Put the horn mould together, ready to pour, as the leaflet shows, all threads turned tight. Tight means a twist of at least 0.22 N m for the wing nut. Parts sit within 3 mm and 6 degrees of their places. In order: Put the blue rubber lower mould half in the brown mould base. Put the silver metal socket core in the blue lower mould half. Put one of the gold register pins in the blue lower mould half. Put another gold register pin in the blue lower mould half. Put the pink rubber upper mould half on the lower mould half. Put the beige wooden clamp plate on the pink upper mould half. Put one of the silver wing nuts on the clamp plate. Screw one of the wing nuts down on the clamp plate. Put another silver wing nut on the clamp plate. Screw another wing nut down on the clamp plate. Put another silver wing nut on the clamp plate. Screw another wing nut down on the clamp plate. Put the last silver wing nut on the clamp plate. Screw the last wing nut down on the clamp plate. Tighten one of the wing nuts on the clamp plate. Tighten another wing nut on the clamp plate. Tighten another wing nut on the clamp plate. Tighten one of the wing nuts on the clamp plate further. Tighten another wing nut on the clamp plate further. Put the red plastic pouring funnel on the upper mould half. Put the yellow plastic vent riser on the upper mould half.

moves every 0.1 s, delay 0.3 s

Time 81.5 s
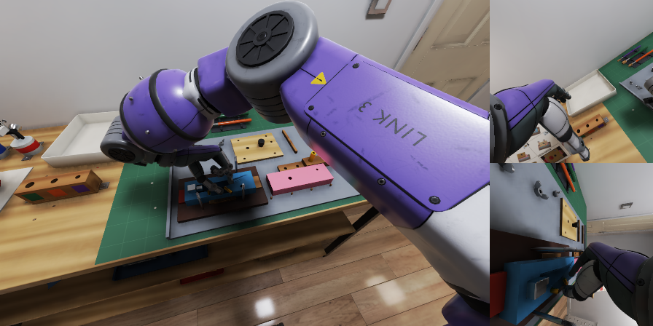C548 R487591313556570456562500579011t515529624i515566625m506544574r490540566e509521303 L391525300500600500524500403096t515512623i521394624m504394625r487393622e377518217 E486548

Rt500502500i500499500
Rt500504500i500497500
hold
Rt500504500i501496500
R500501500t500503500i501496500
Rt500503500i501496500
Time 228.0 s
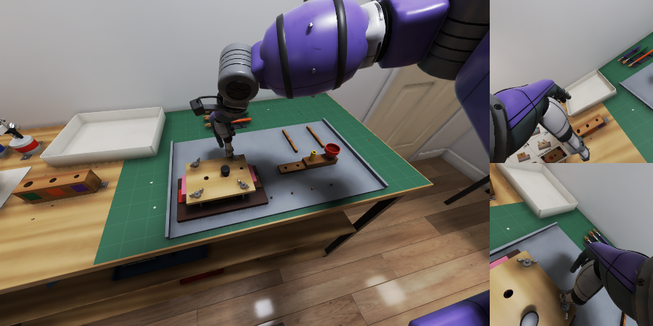C548 R486583338510598482453521586026t518518624i515576625m507543574r490541566e564509309 L391525300500600500524500403096t515512623i521394624m504394625r487393622e377518217 E486548

Rt496501500
Rt496501500
Rt496500500
hold
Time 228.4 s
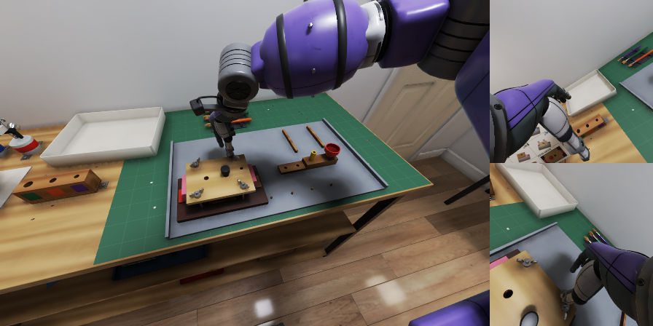C548 R486583338510598482453521586025t516520624i515576625m507543574r490541566e564509309 L391525300500600500524500403096t515512623i521394624m504394625r487393622e377518217 E486548

Rt496499500
R501500501
R501494501
R501486500t497499499
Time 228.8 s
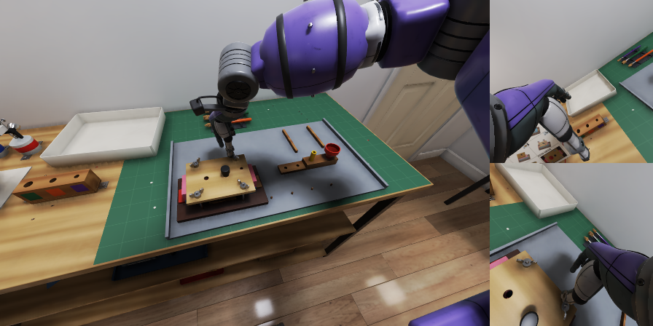C548 R486583338510598482453520586026t515519624i515576625m507543574r490541566e564509309 L391525300500600500524500403096t515512623i521394624m504394625r487393622e377518217 E486548

R501482500t497498499
R501483500
R500490500t501499500
Rt503500500
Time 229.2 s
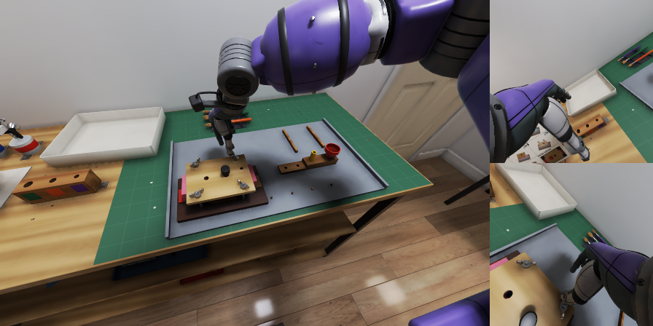C548 R486580338510598482453520586026t514518625i515576625m507543574r490541566e564508309 L391525300500600500524500403096t515512623i521394624m504394625r487393622e377518217 E486548

hold
hold
B499502500
B494508500
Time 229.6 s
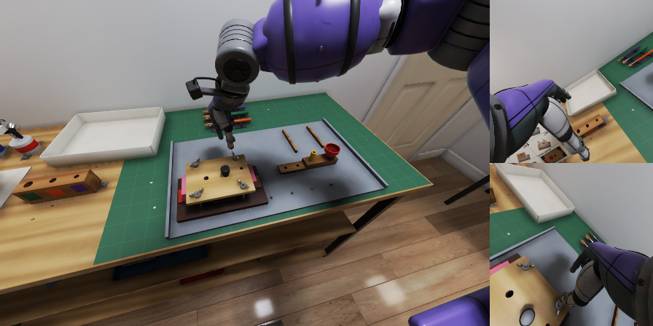C548 R486576338510598482453521586028t513517624i515576625m507543574r490541566e565506308 L391525300500600500524500403096t515512623i521394624m504394625r487393622e377518217 E486548

B488516500
B484522500
B484522500
B488516500
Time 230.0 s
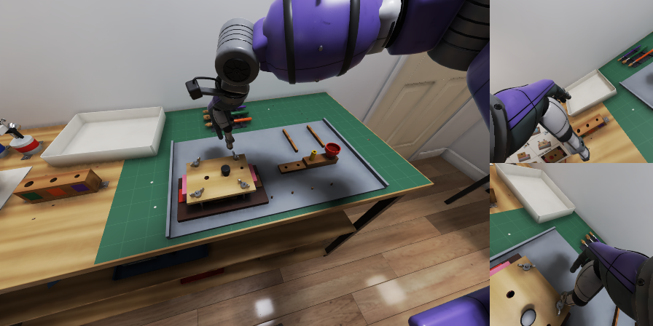C548 R486576338510598482453521586028t515517624i515576625m507543574r490541566e564506308 L391524300500600500524500403096t515512623i521394624m504394625r487393622e377518217 E486548

B494507500
hold
hold
hold
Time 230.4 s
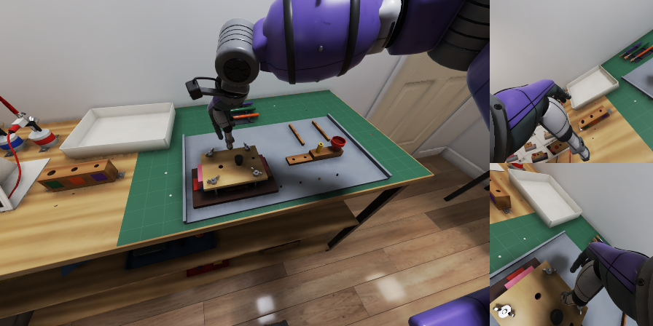C548 R486575338510598482453520586028t515517624i515576625m507543574r490541566e566506309 L391525300500600500524500403096t515512623i521394624m504394625r487393622e378518218 E486548

hold
hold
hold
hold
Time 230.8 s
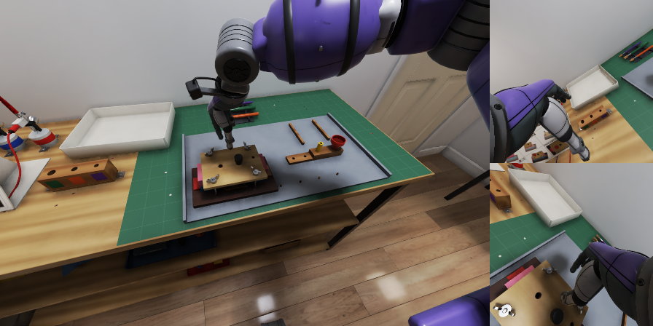C548 R486576338510598482453521586028t515517624i515576625m507543574r490541566e565506308 L391525300500600500524500403096t515512623i521394624m504394625r487393622e377518217 E486548

Rt500499501i500502501m500500501
Rt500493502i501509502m499501512r500498505
Rt500483501i503519501m498514534r499500525
Rt500476499i505521499m498537546r498527550
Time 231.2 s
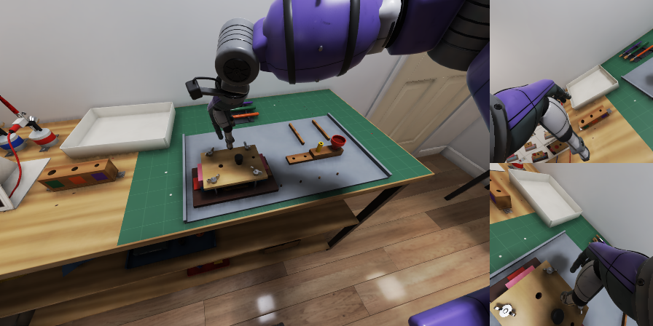C548 R486576338510598482453521586028t515517624i515576625m507543574r490541566e565506308 L391525300500600500524500403096t515512623i521394624m504394625r487393622e377518217 E486548

Rt500478497i505519497m498557537r498555550
Ri503512498m499543518r498564529
Rm500526503r500537507
Rm500512500r500518498
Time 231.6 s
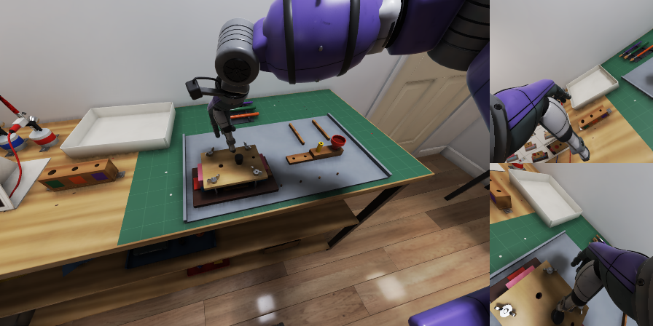C548 R486576338510598482453521586069t515497625i519597626m504565617r489550606e565506308 L391525300500600500524500403096t515512623i521394624m504394625r487393622e377518217 E486548

Rm500508499r500508498
R499499500t500512502i500490502m500493500r500498499
R498497499501498500500t500518502i500484502m500489500r500489500
R498496498501497501500t500517501i500485501m500488500
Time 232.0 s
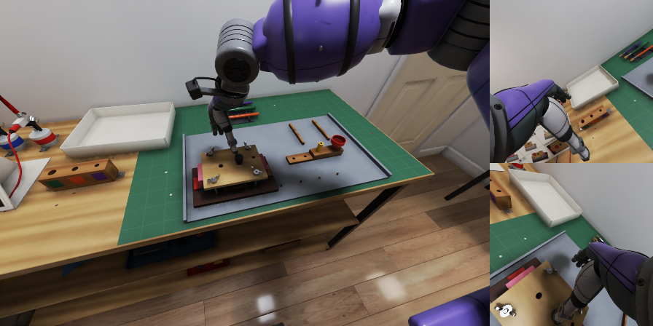C548 R486576338510598482453521586096t515488623i521606624m504604626r488602622e565506308 L391525300500600500524500403096t515512623i521394624m504394625r487393622e377518217 E486548

R498496498501497501500t500512500i500490500m500489500r500489500
R498496499501497501500t500511500i500491500m500489500r500489500
R497497498501497501500t500514500i500490500m500488500r500489500
R497498497502496501500t500513500i500490500m500488500r500489500
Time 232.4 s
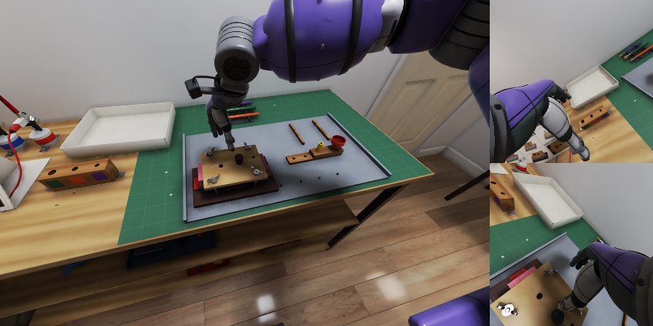C548 R485574338510598483450519585071t515505624i521590626m504593626r488594622e565506308 L391525300500600500524500403096t515512623i521394624m504394625r487393622e377518217 E486548

R496499497502495501500t500510500i500490500m500488500r500488500
R495500497502494501500t500509500i500487500m500487500r500488500
R495501497502494501500t500502500i500493500m500494500
R495501497502494502500t501504499i500496499m500498499r500492500
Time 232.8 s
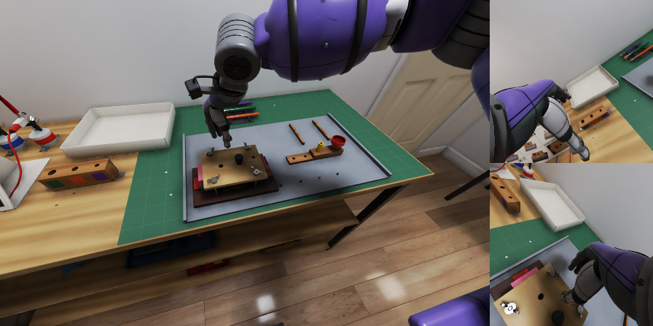C548 R484573337509599486445517582043t515520624i521578626m504578626r488580622e566506308 L391525300500600500524500403096t515512623i521394624m504394625r487393622e377518217 E486548

R495501496502494502500t501500500i500496500m500497500r500497500
R495500496502494502500t500503500i500495500m500495500r500496500
R495500497502494501500t500503500i500496500
R495501497501494501500i500497499m500499499
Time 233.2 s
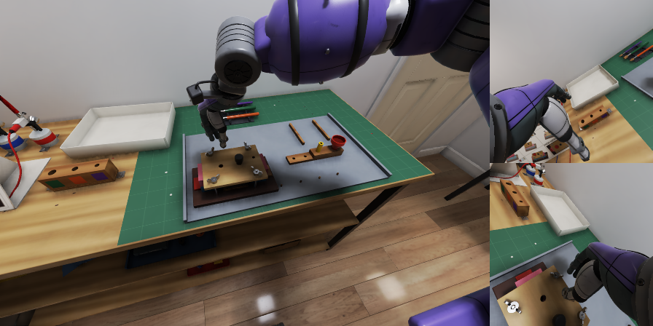C548 R482573336508599490439513578030t515525624i521569626m504570625r488569622e566507308 L391525300500600500524500403096t515512623i521394624m504394625r487393622e377518217 E486548

R495501497501494502500t500508498i500495498m500498499
R496501497502494502500t500501500i500501500m500499500
R496500497502494502500i500502501
R496500497502495502500
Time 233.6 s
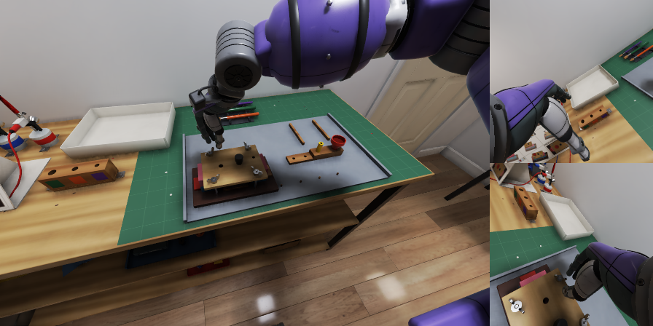C548 R480574335507599493432510572021t515528624i521564625m504565625r488566622e566507308 L391525300500600500524500403096t515512623i521394624m504394625r487393622e377518217 E486548

R495500497501495502500m500501500
R495501497501494502500e500500500
R496501497501495502500
R497502497501495502500
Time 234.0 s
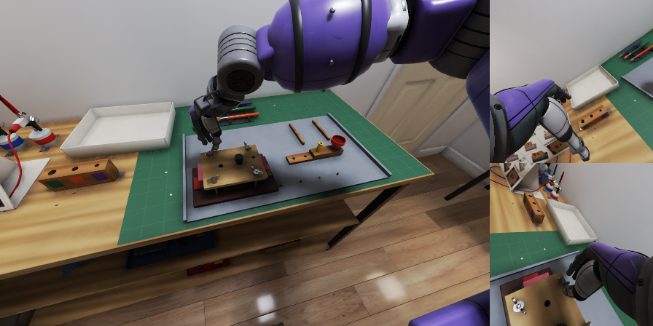C548 R478574333505600496425506566020t515530624i521565626m504564625r488566622e567509308 L391525300500600500524500403096t515512623i521394624m504394625r487393622e377518217 E486548

R497502498501496502500
R497502498501496501500
R496502497501496501500
R497502498501497501500
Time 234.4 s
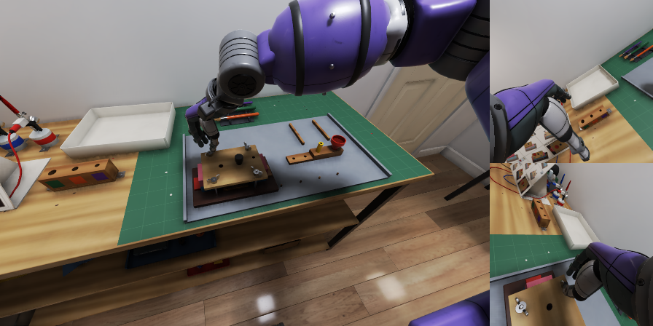C548 R476574332502600498420502559021t515530624i521565626m504565625r488566622e568509309 L391525300500600500524500403096t515512623i521394624m504394625r487393622e377518217 E486548

hold
hold
hold
R500506500
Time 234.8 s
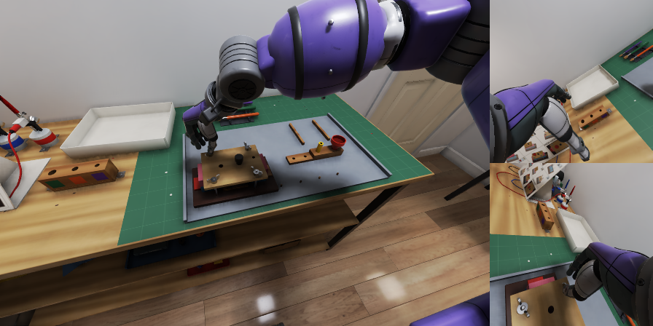C548 R474575331500600500417500555021t515530624i521565626m504565625r488566622e568510309 L391525300500600500524500403096t515512623i521394624m504394625r487393622e377518217 E486548

R500512500
R500514499
R500512500
R500507500
hold
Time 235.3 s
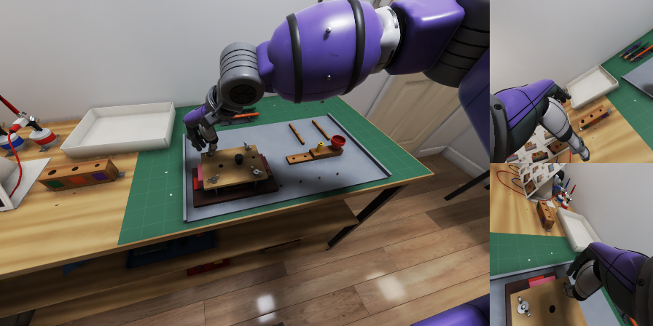C548 R474578331500600500417500555021t515530624i521565626m504565625r488566622e568512309 L391525300500600500524500403096t515512623i521394624m504394625r487393622e377518217 E486548

hold
R500500500
Rt500502500i500496499m500497500r500496500
R500500500500501500500t500504500i500494499m500495500r500494500
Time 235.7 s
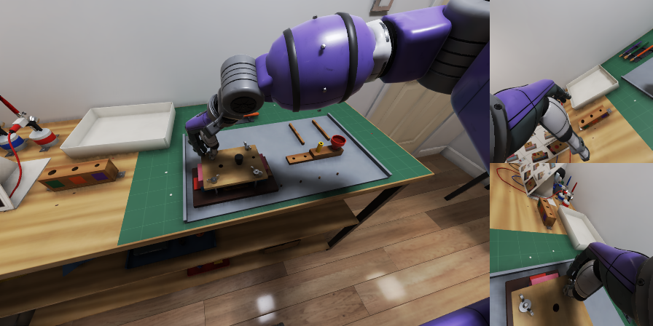C548 R474581331500600500417500555021t515530624i521565626m504565625r488566622e567514310 L391525300500600500524500403096t515512623i521394624m504394625r487393622e377518217 E486548

R500500500500502500500i500494500m500495500r500494500
Rt500504500m500495500r500494499
R499500500500502500500t500503500i500496500m500500499r500494500
R500500500500503500500t500503501i500494500m500501500r500494500
R500500500500503500500t500503500m500501500r500495500
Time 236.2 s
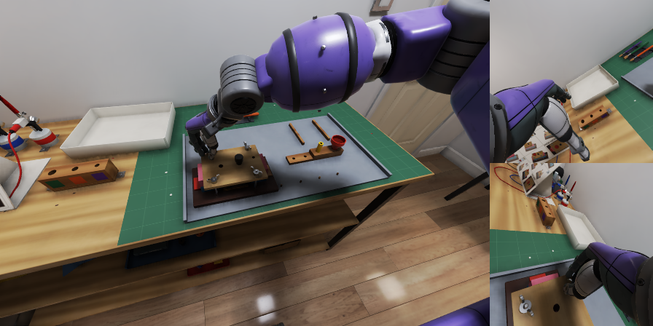C548 R474581331500600500418500557013t515533624i521560625m504562625r488560622e567514310 L391525300500600500524500403096t515512623i521394624m504394625r487393622e377518217 E486548

R500500501500504500500t500504500i500495500r500499499
R500501501500508500500t500506500i500496500
R499501502500527500500i500498500e488505504
R497500504500547500500t500504498i500496498m500498499r500498499
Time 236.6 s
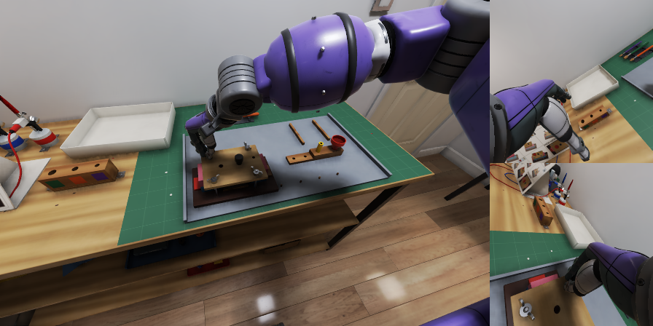C548 R474581331500600500420500560006t515537625i521554626m504562626r488555623e567514310 L391525300500600500524500403096t515512623i521394624m504394625r487393622e377518217 E486548

R497500505500556500500t501508496i499492496m500496498r500497499
R498500506500559500500t501514494i499492496m500495498r500496498e448499504
R500500506500558500500t502515494i499495497m500497499e447496500
R501500506500558499500t502517494m500497500e447500497
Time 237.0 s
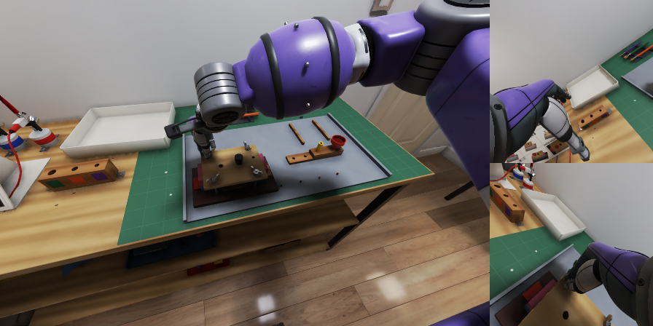C548 R473581332500600500448500585004t515538625i521552626m504561626r488557622e560515311 L391524300500600500524500403096t515512623i521394624m504394625r487393622e377518217 E486548

R502499505500558499500i500495498e451505495
R503499504501553499500r501498499e459510494
R502499502501534499500e476509496
R500499501500512500500
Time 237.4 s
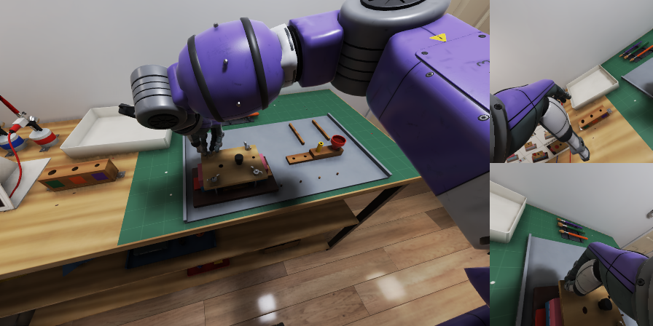C548 R473581336500600499543501590002t515537624i520549625m504559625r487556621e539515312 L391525300500600500524500403096t515512623i521394624m504394625r487393622e377518217 E486548

R500499500
hold
R500500500500502500500t504520492i499493497m501496498
R502500501500518500500t505530486i499487494m501493497r500496499e488495496
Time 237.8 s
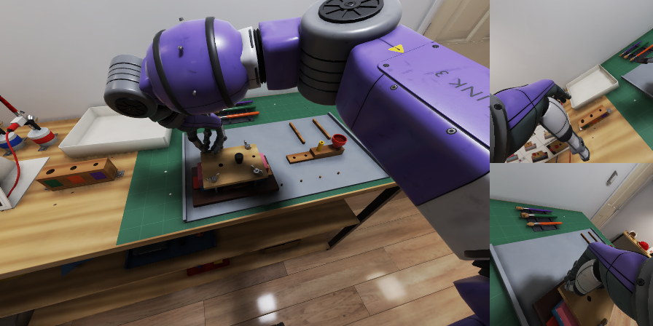C548 R474580336500600500576500565002t514537624i521549625m504559625r488556621e528518310 L391523300500600500524500403096t515512623i521394624m504394625r487393622e377517218 E486548

R503500502500532500500t506535483i498485492m501492496e478491492
R502499502500525500500t506536482i497484492m500491496
Rt506529485i496488493m500490495r500497499
Rm500488495r500497499
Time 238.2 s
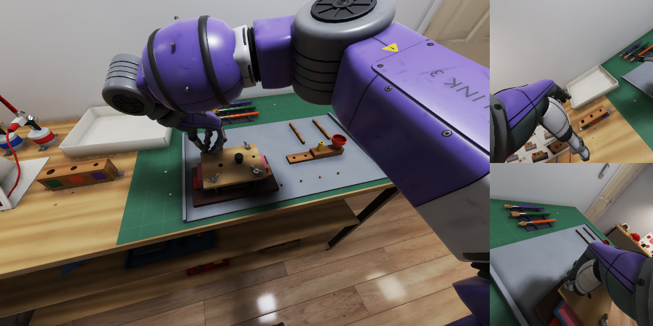C548 R475580336500600500586500551000t515539624i524547625m504558625r488555621e525517309 L391524300500600500524500403096t515512623i521394624m504394625r487393622e377518218 E486548

Ri498487493
R503500499500503500500t510528485
R504500499500519500500r501497499
R506501499500536500500t511528485
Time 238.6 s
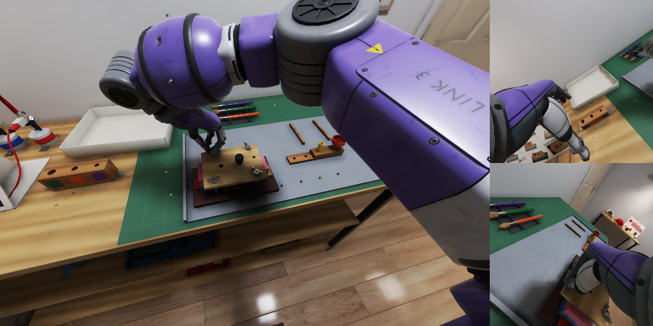C548 R475581337500600500593500538000t512544623i521544623m504558625r487553621e521517308 L391524300500600500524500403096t515512623i521394624m504394625r487393622e377518217 E486548

R508501498499543500500r501495498e484510495
R507501497499541500500t512530485e485502493
R504500498500526500500t508529485m501491496r500498499e490502496
R501500498500509500500e497502499
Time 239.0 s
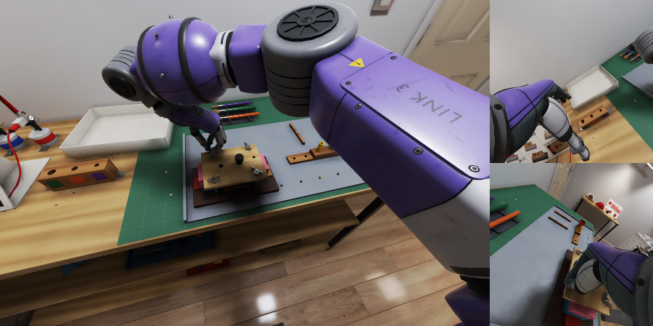C548 R476580337500600500600500503000t511544623i520543623m504558625r488553621e517520307 L391524300500600500524500403096t515512623i521394624m504394625r487393622e377518217 E486548

hold
hold
Rt506522490i499491495m500493497
Rt502508497i500497498m500497499r500499500
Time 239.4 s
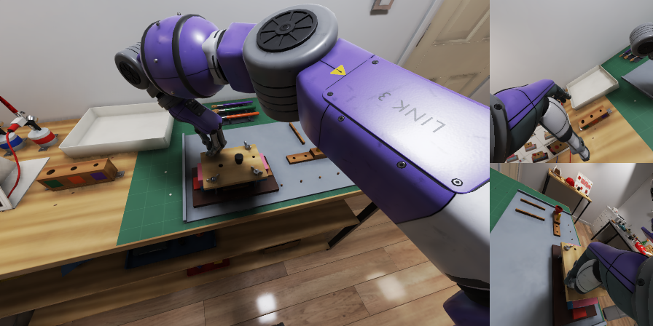C548 R477580337500600501596500471000t511544623i520543623m504558625r488552621e513520305 L391524300500600500524500403096t515512623i521394624m504394625r487393622e377517217 E486548

Rt500499500i500501500m500501500r500501500
Rt500499500i499501500
Rt501498500i499502500m500503500r500502500
Rt501498500i500503500m500503500r500503500
Rt502494500i500510501m500507500r500507500
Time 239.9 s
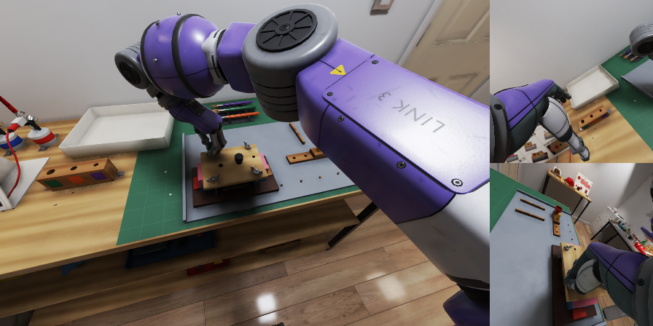C548 R477580337500600501596500471000t510542623i521544623m504558625r488553621e513520305 L391524300500600500524500403096t515512623i521394624m504394625r487393622e377517217 E486548

Rt504489501i500518502m500508500r500510501
Rt505489502i500524503m500505501r500509501
Ri501528504m500501501
Rt502497501i501530505m500498500
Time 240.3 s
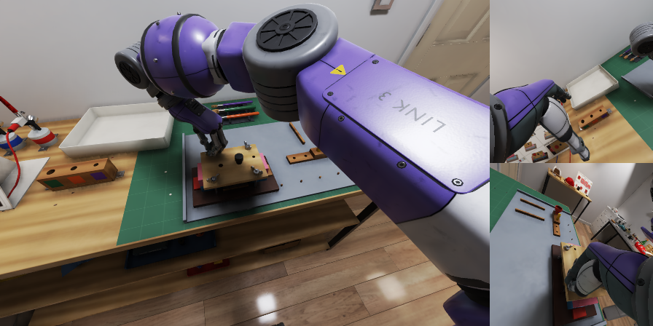C548 R477580337500600501596500471000t509541622i520545621m504562625r488556621e513520305 L391524300500600500524500403096t515512623i521394624m504394625r487393622e377517217 E486548

Ri501523503m500498500
R501500500t501499500i500499501
R500496501i500489501
R500491500i500487500e498491499
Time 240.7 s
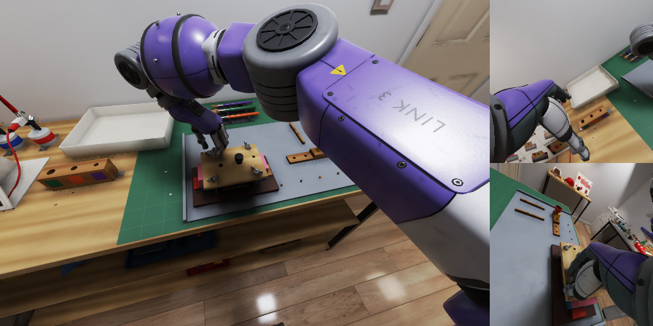C548 R477580337500600500596500471025t514530624i521574625m504566625r488565622e513520305 L391524300500600500524500403096t515512623i521394624m504394625r487393622e377518218 E486548

R500488500i500493500e498487497
R501486499500499500500e499487498
R502482499500494500500e505484499
R504481498500487500500
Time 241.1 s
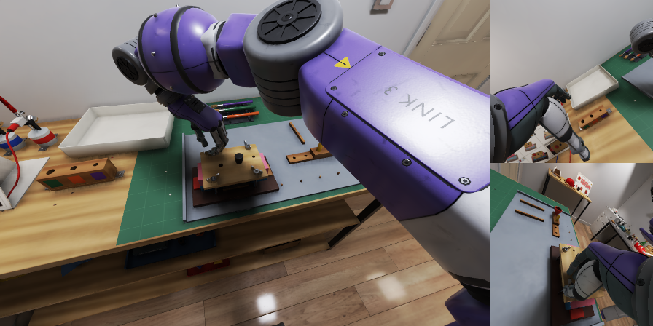C548 R477577337500600500596500471021t515529624i521566625m504565625r488565622e513518305 L391523300500600500524500403096t515512623i521394624m504394625r487393622e377517218 E486548

R507487495500473500500e524485507
R510495493500461500500e531478506
R511499493500456500500e532474503
R512500492500454499500e535476502
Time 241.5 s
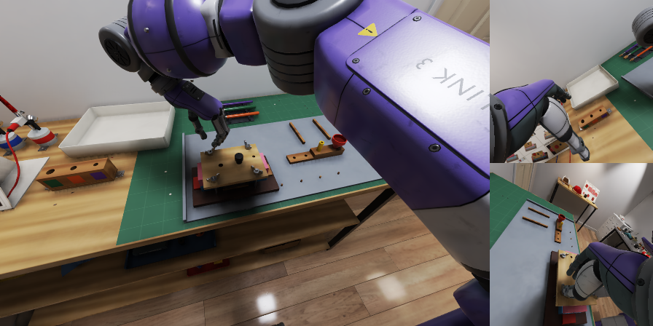C548 R478571336500600500598500481021t515529624i521565625m504565625r488565622e515511304 L391524300500600500524500403096t515512623i521394624m504394625r487393622e377517218 E486548

R512501492499454499500e538481502
R512501492499455500500e540485501
R512500491500454500500e545492502
R512500491500454500500e550499502
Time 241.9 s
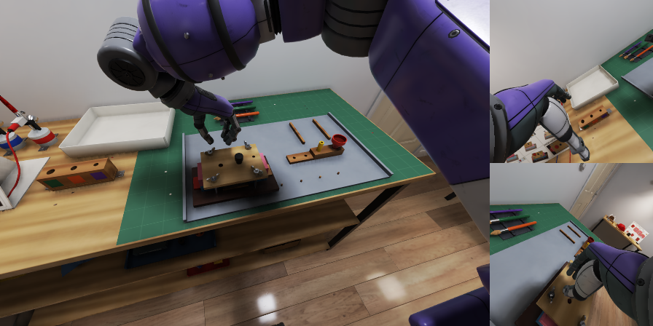C548 R483569333500600501590500543021t515529624i521565625m504565625r488565622e529502306 L391523300500600500524500403096t515512623i521394624m504394625r487393622e377517218 E486548

R512500492500455500500e552501499
R512500492499455500500e553503495
R512500492499455500500e554504491
R512500491500454500500e556509488
